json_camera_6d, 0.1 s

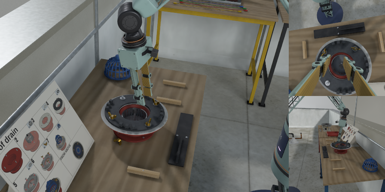R -1 -3 1371, 15 79 59, -46 58 -67, 50. Base. Camera 931, 5 -83 -55
{"arm": {"position": [-0.001, -0.003, 1.371], "rotation": [0.874, 0.177, -0.454, -0.465, 0.581, -0.668], "gripper": 0.050}, "base": [0.000, 0.000, 0.000]}

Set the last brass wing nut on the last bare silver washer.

{"arm": {"position": [-0.040, 0.021, 1.338], "rotation": [0.935, -0.037, -0.352, -0.235, 0.679, -0.696], "gripper": 0.050}, "base": [0.000, 0.000, 0.000]}
